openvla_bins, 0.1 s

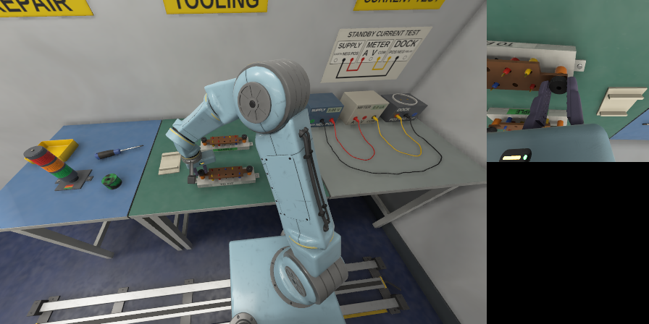R -181 42 644, 0 64 77, -93 29 -24, 25. Base. Camera 585, 0 -64 -77

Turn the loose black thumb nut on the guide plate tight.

128 127 129 128 156 161 75 128 128 128
